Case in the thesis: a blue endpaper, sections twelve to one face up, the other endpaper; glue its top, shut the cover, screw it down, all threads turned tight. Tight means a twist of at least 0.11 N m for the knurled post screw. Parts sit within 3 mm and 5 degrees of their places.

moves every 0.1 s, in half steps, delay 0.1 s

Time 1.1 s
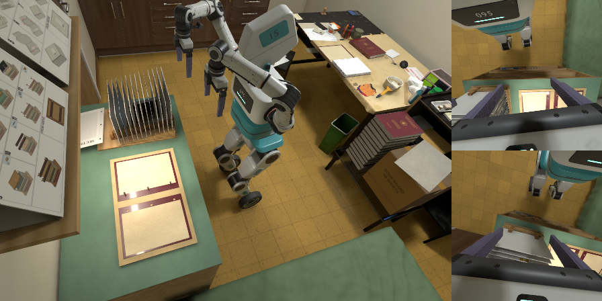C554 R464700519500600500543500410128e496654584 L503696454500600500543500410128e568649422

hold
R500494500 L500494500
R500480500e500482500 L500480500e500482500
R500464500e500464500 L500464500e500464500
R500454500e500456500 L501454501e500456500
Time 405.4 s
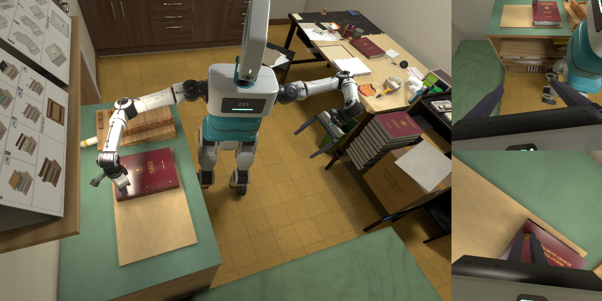C554 R407774379500600500436500577018e405714454 L613725429443580482457490590128e670688512

R501496499500610500500
R501496499500610500500
R501496499500610500500
R501496499500610500500
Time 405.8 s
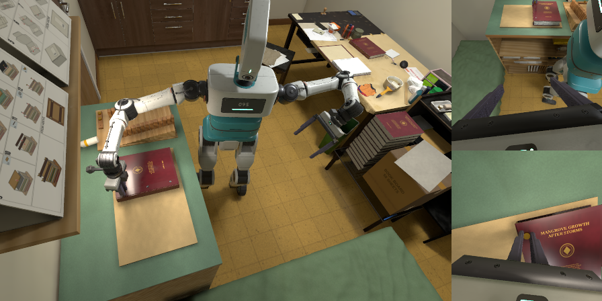C554 R407774380500600500514500599018e405715454 L613725429443580482457490590128e670688512

R501496499500612500500
R501496499499612501500e499494501
R501496499499612501500
R500496497500612500500
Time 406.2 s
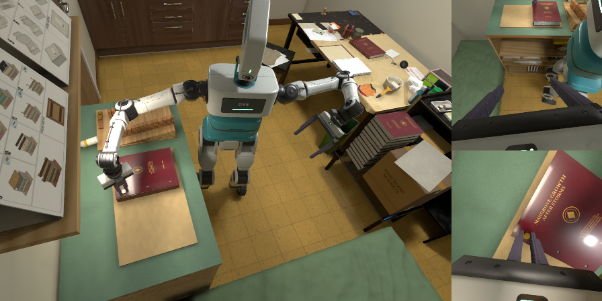C554 R407774380500600501583500556018e405715454 L613725429443580482457490590128e670688512

R500496497500610500500
R499496499499610501500
R500498500499612501500
R501498501499612499500
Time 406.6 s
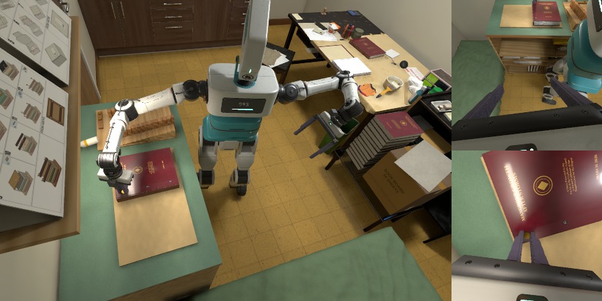C554 R407774379500600500597500477018e405716454 L613725429443580482457490590128e670688512

R501498501499612499500
R501498501500612500500
R501498499501612499500
R501500499499612499500e499498501
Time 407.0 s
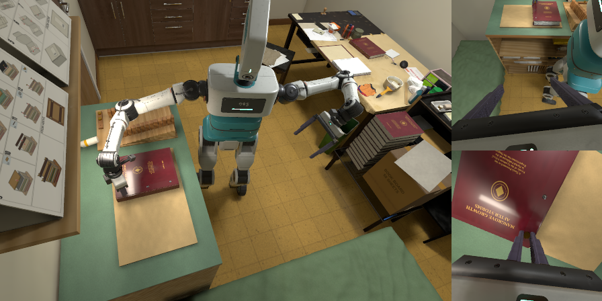C554 R407774379500600500548500412018e405717454 L613725429443580482457490590128e670688512

R501500499500612500500
R501500499500612500500
R499500499500612500500
R499500499499610501500
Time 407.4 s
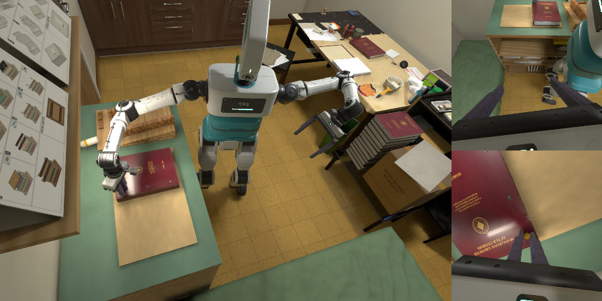C554 R407774379500600501468501405018e405717453 L613725429443580482457490590128e670688512

R499500499499610501500
R499500499500604500500
R500500500500566500500
R500500500499524501500
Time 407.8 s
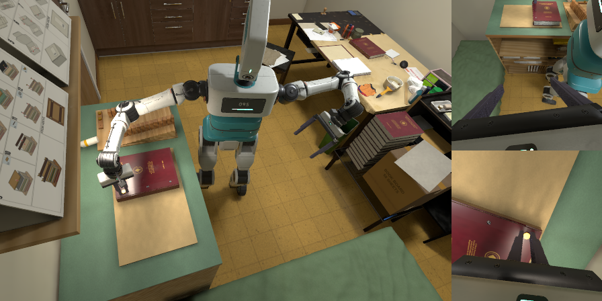C554 R407774379500600500409500458018e406718453 L613725429443580482457490590128e670688512

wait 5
R500500503
hold
hold
R500500503500500500510
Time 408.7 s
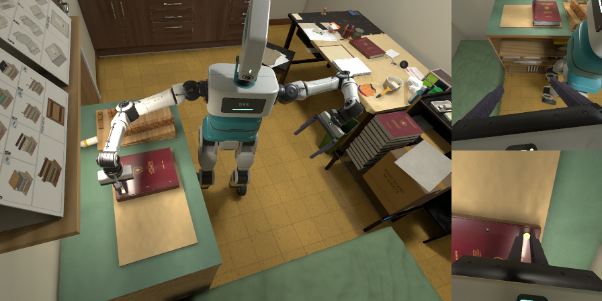C554 R407774379500600499405500468017e406718454 L613725429443580482457490590128e670688512

hold
hold
hold
hold
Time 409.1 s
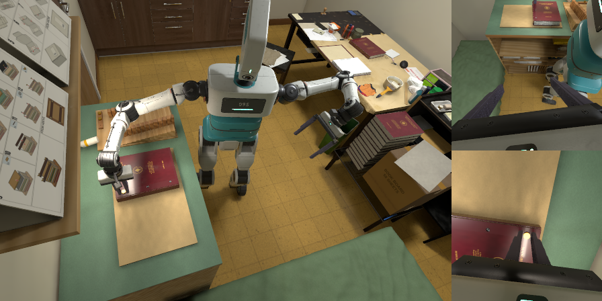C554 R407774380500600499405500468027e405718454 L613725429443580482457490590128e670688512

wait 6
R500500497
hold
R500500500
hold
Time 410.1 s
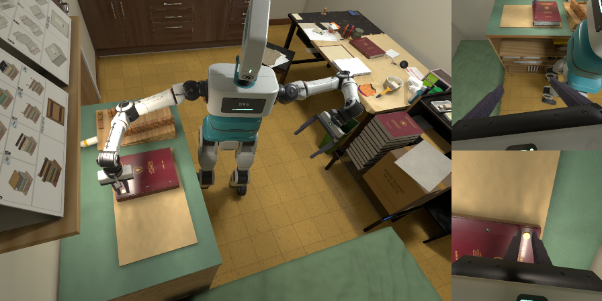C554 R407774379500600499405500468027e406718454 L613725429443580482457490590128e670688512

R500496500500500500503
R499474501
R496450507503494500500e499482496
R482442533503472500500
R464448563500448500500
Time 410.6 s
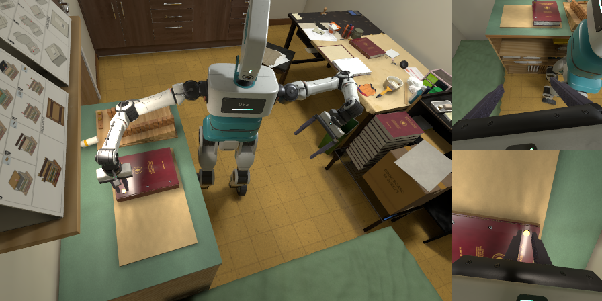C554 R407768380500600500406500466027e405716453 L613725429443580482457490590128e670688512

R451462581500438500500
R448476587501436499500
R451488590501436499500
R450494591500438500500e502396595
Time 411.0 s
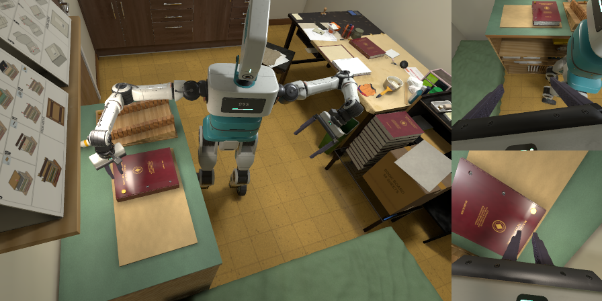C554 R398760396499600500429500430030e399701470 L613725429443580482457490590128e670688512

R449496592500438500500e512418585
R447500591501436499500
R447504591501436499500
R449506592501436499500
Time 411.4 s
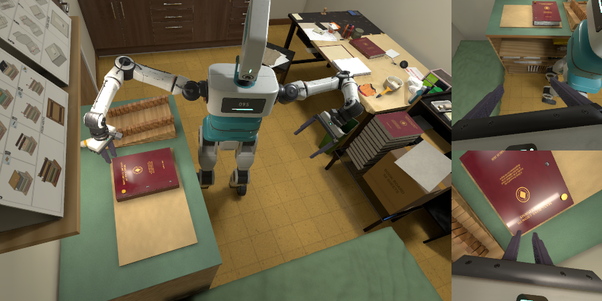C554 R387759416499600500469500405030e402682489 L613725429443580482457490590128e670688512

R450508591500436500500
R450510591501436501500
R450512591501436501500
R450512591501436501500
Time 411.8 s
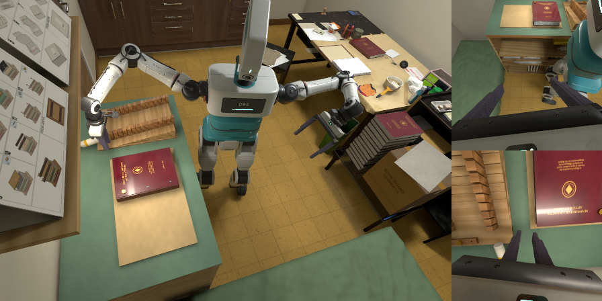C554 R376761437500600500517500401030e406677504 L613725429443580482457490590128e670688512

R450512591503436500500
R450514591503438500500
R449516590500440500500
R450516591500444500500
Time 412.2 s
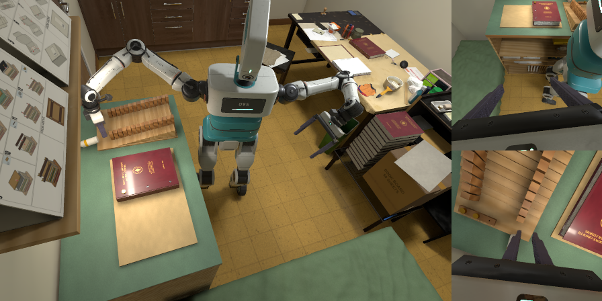C554 R365764457500600500560500420030e410678514 L613725429443580482457490590128e670688512

R450516591501454501500
R450516591501464501500
R451516590501478501500
R454518587
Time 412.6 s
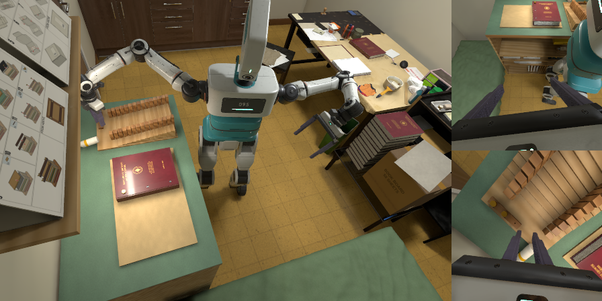C554 R354768477500600499584499446030e413682521 L613725429443580482457490590128e670688512

R460516573501498501500
R469510554
R483506528
hold
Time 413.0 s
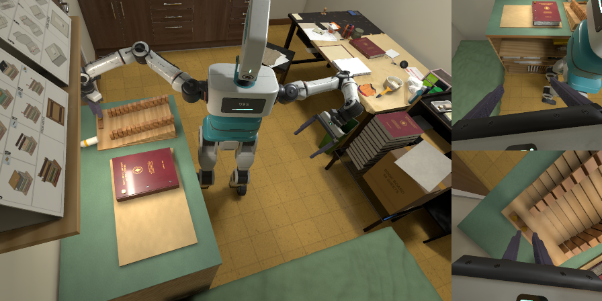C554 R346771493500600499586499449030e413687524 L613725429443580482457490590128e670688512

hold
hold
R500518500
R500538500
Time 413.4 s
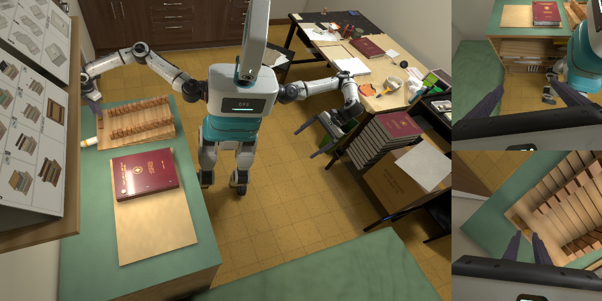C554 R345771494500600500586500449030e413687524 L613725429443580482457490590128e670688512

R500546500
R500542500
R500524500
hold
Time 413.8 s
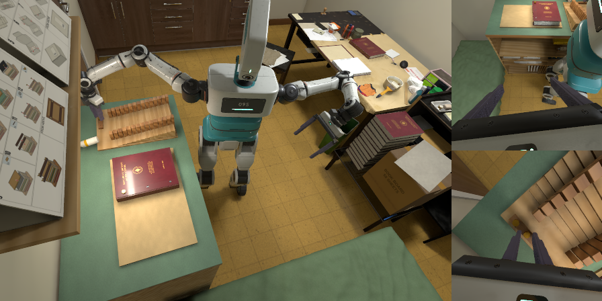C554 R345780494500600500586500449030e412691523 L613725429443580482457490590128e670688512

hold
R500500500501500499470
hold
hold
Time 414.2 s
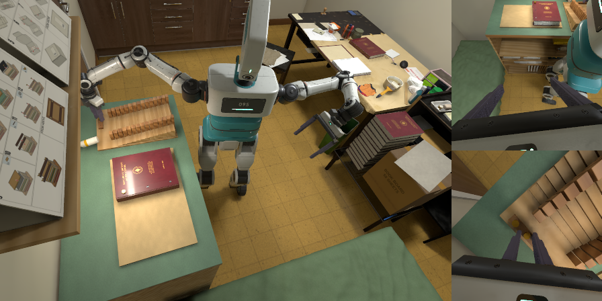C554 R345781494500600500586500449030e411691523 L613725429443580482457490590128e670688512

hold
hold
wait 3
R500486500
R501470499500498500500
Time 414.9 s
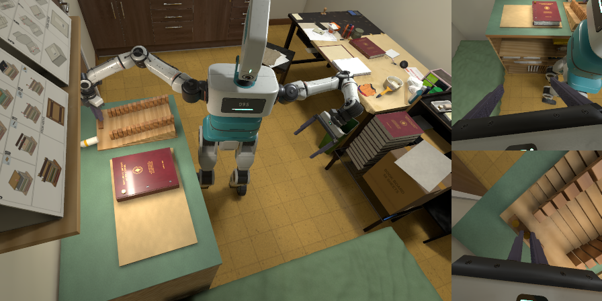C554 R345781494500600500586500449017e411691522 L613725429443580482457490590128e670688512

R506460497500490500500
R511456491500480500500
R518462481500472500500
R524470473500466500500
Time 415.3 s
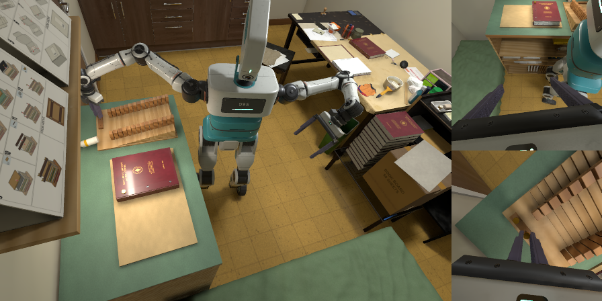C554 R346773493500600500590500456017e413688524 L613725429443580482457490590128e670688512

R527478470500462500500
R528482469500462500500
R529486467499462499500
R531486466499462499500
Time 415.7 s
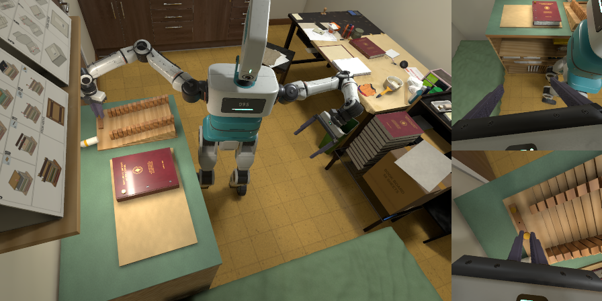C554 R352768487499600501598501482017e415685525 L613725429444580482457490590128e670688512

R531488466500464500500
R531490466500464500500
R529492464499462499500
R529492464500462500500
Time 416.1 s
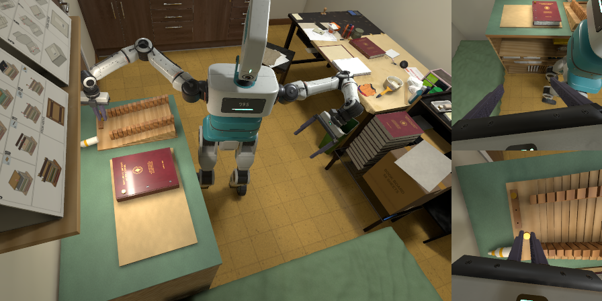C554 R359765479499600500599501511017e416683526 L613725429443580482457490590128e670688512

R531492463500462500500
R531494466500462500500
R531496466499462499500
R531496463499464499500
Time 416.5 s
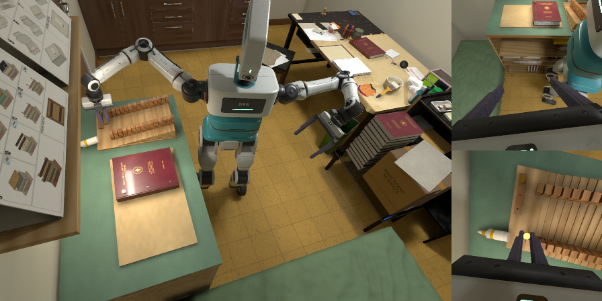C554 R365763471499600500592501539017e416683526 L613725429443580482457490590128e670688512

R531496463500464500500
R529496464500462500500
R529496464501462499500
R529496464499464499500
